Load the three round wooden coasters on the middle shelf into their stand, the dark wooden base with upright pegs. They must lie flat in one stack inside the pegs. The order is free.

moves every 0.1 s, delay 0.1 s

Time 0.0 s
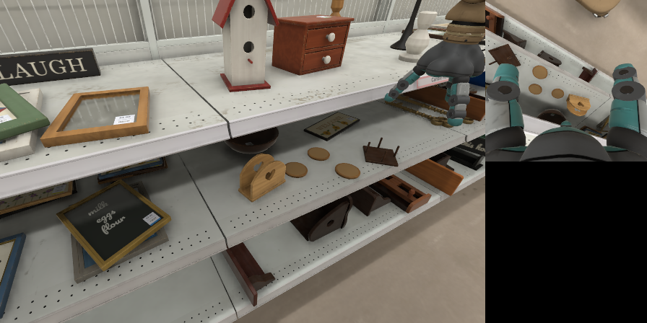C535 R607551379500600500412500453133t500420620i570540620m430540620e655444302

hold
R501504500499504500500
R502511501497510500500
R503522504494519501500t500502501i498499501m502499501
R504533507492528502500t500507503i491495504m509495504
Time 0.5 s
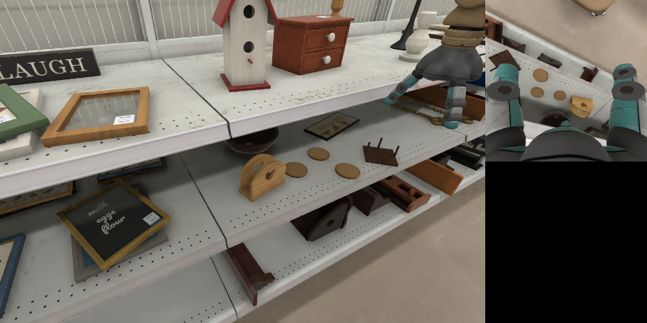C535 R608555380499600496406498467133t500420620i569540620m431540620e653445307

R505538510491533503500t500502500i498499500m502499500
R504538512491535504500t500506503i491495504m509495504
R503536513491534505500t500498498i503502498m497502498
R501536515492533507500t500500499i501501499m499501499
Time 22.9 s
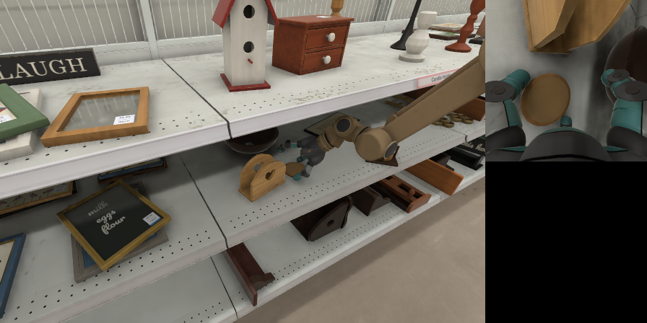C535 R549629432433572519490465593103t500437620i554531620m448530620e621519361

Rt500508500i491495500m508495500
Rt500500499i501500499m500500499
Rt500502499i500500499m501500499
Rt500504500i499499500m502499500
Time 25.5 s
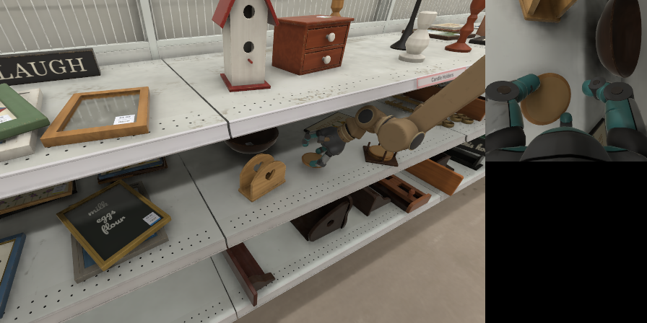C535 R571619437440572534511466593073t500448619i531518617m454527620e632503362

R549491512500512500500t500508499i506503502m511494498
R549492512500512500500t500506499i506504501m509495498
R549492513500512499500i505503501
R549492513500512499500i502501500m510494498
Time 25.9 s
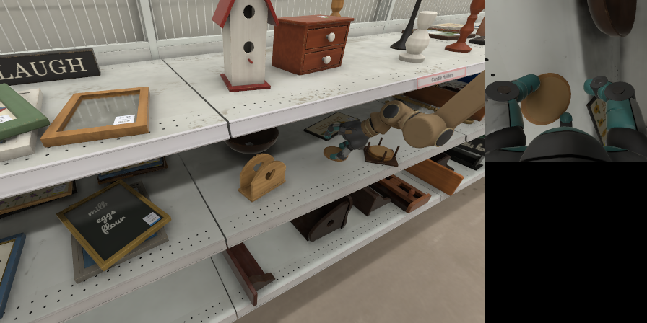C535 R592615442446572544527466590077t500448619i536521618m454527620e641498364

R548492513500512499500t500509499i498499500m513493498
R548493515500511499500t500512498i494497499m516491497
R548493516499511499500i494496498m516491496
R548495516498512499500
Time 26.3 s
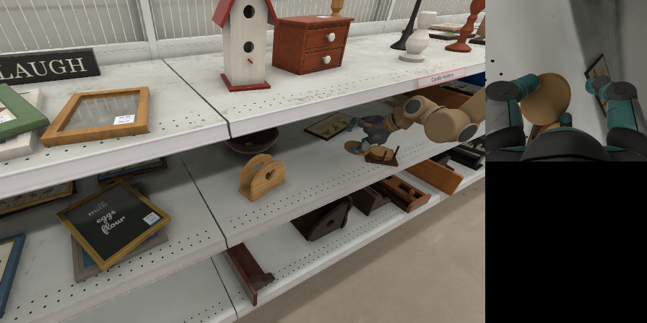C535 R613612448455573551541466585075t500448619i534520618m454527620e651494364

R549497516498512498500t500511498i499500500m515492497
R544500516498511497500t500509498i503502501m513493497
R537502514497509497500t500508499i504503502m511493498
R526503511497507498500t500507499i505503501m510494498
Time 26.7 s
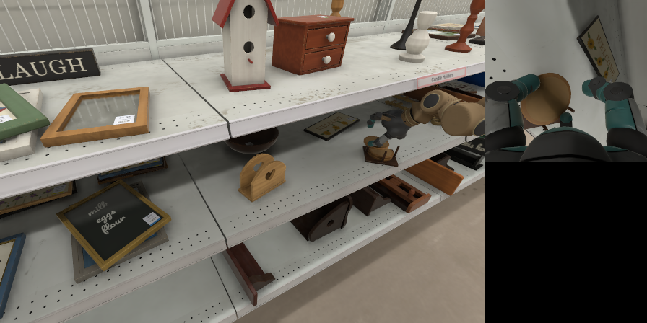C535 R632612454466576555553467578074t500448619i533519617m454527620e658494365

R517502508498505499500
R510502504i502501500
R506501502t500509499i498499500m512493498
Rt500511498i495497499m515491497
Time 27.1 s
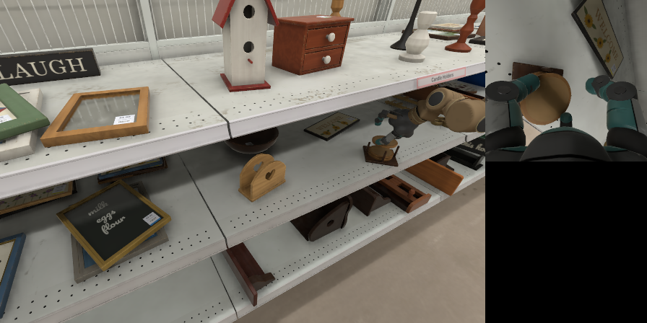C535 R639613457470578555557469576077t500448619i536521618m454527620e661495366

Rt500512498m516491496
Rt500511498
R500500500500501500500t500510499i500500499m514492497
Rt500509499i503501501m512493498
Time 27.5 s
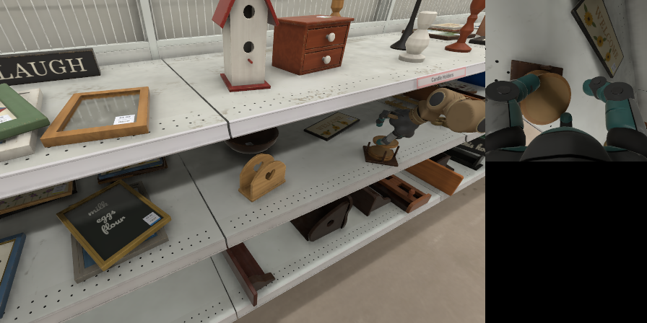C535 R640613457470578555557469576074t500448619i532519617m454527620e661495366

Rt500508499i504502501m511494498
Rt500507499i505503501m510494498
R498500499
R498504499i501501500
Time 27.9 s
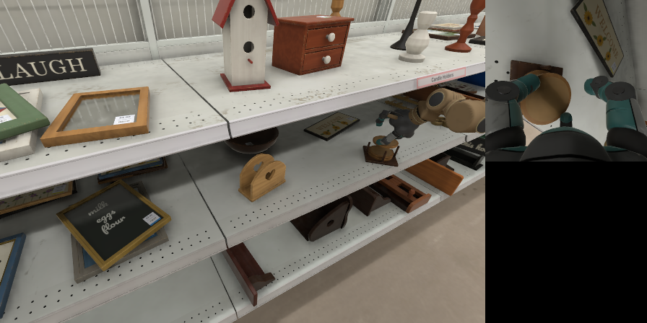C535 R640613457470578556558469575077t500448620i536521618m454527620e660495366

R499509499t500510498i497498499m513492497
R500514499501500501500t500511498i495497499m515491497
R501518499503500501500
R501517499503500501500
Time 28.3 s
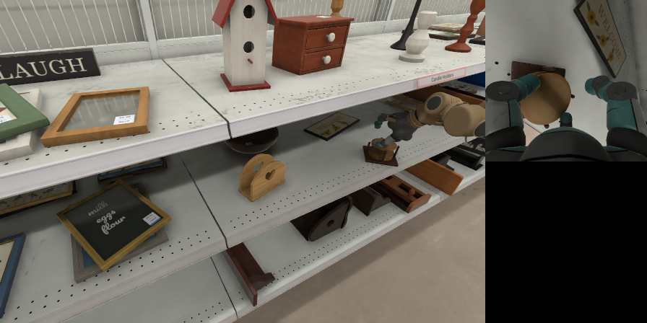C535 R639618457470577556558468575075t500448619i534520618m454527620e660500368

R500512499t500510498i501500500m514492497
R500505500t500509499m512493498
Rt500508499i503502501m511494498
Rt500507499i503502501
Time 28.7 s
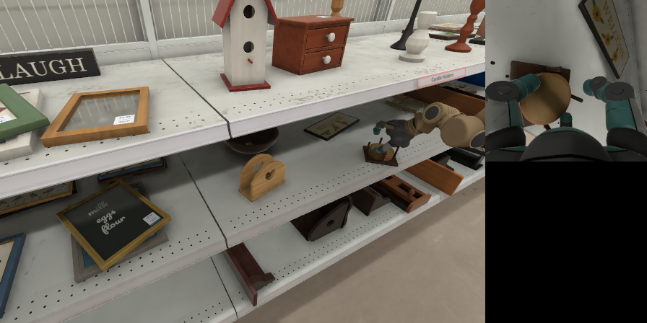C535 R639622457469575558558467574075t500448619i533519618m454527620e660503369

Rm510494498
hold
Rt500505500i503502501m508495499
Rt500498501i510506502m501500500
Rt500489500i518510501m492504500
Rt500486500i518511501m489506500
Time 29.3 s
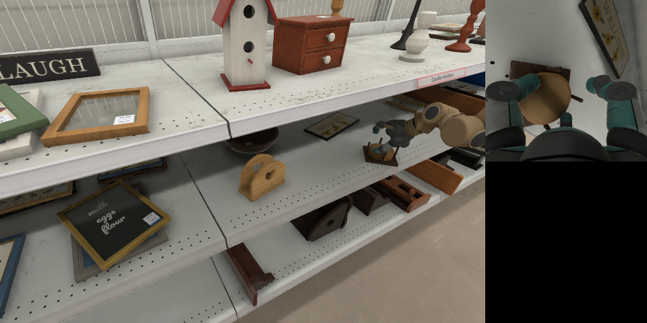C535 R639622457469575558558467574081t500448620i541523620m454526620e660503369

Rt500486499i513508499m489506499
Rt500493499
Rt500498499m497502499
hold
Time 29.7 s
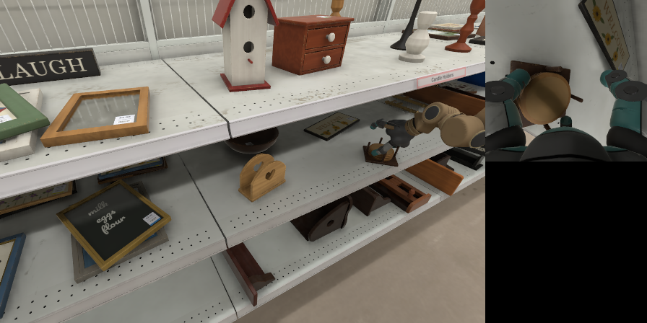C535 R639622457469575558558467574110t500433619i556532620m444532620e660503369

R502496497t500498500i503502500m497502500
R505490493
R510480484m498501500
R515471473498500499500t500496500i504502500m497502500
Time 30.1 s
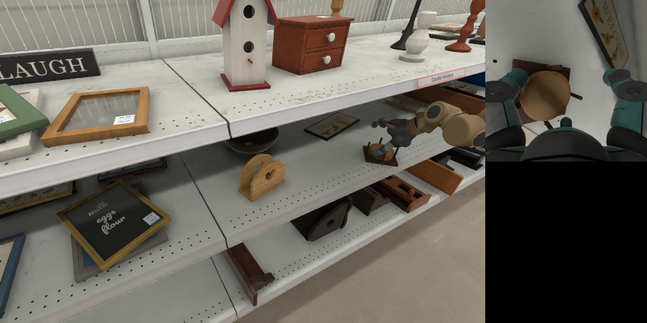C535 R641619455469575558558467574115t500432619i558534620m441534620e662498368

R517470468496500498500t500498500i503501500m498501500
R516476470496500498500t500495500i505503500m495503500
R514480474496500498500t500498500i502501500m498501500
R514482475496500498500t500496500i504502500m496502500
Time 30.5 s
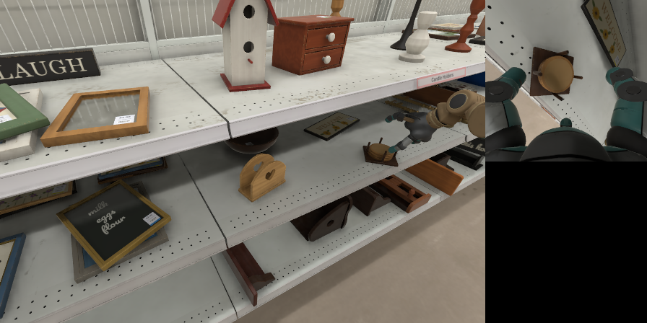C535 R647608442471579554558469576123t500428619i562536620m438536620e665484361

R515482475496500498500t500498500i502501500m498501500
R515482475495500497500t500495500i504502500m496502500
R512484479t500498500i502501500m498501500
R507490487498500499500t500496500i504502500m496502500
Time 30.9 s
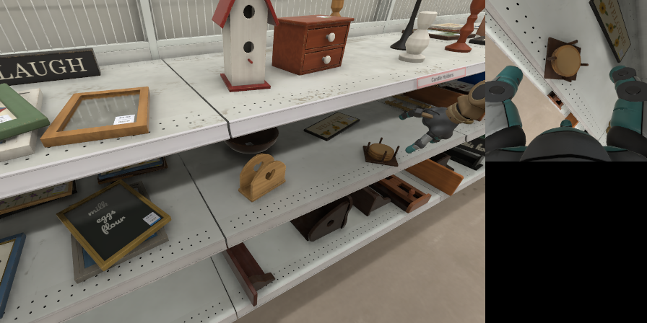C535 R653600431474583549557472578132t500423619i566538620m434538619e667474354

R503496494t500497500
R501499499
hold
hold
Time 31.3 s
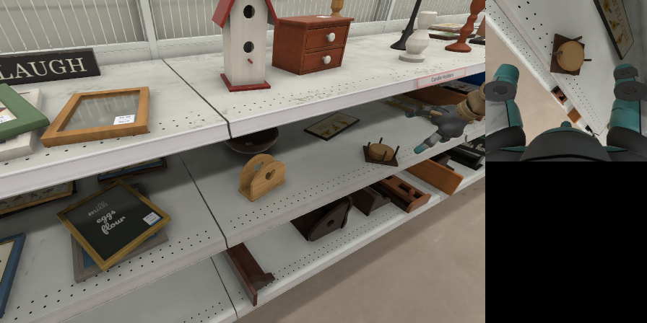C535 R654599429474584548556472578133t500420619i570540619m430540619e668473353

hold
hold
hold
hold
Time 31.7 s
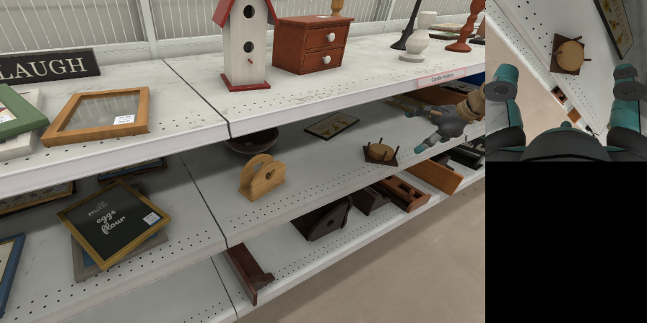C535 R654599429474584548557473578133t500420619i569540620m431540619e668473353

hold
hold
hold
hold
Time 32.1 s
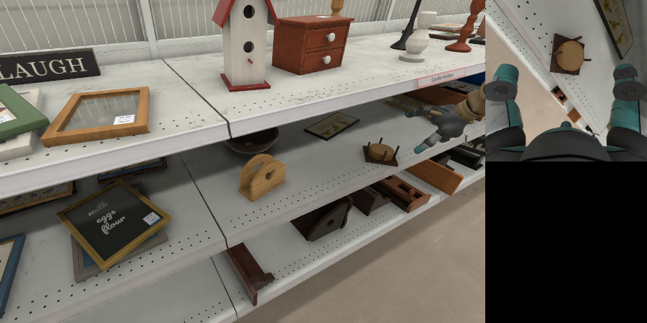C535 R654599429474584548557473578133t500420619i569540620m431540619e668473353

done
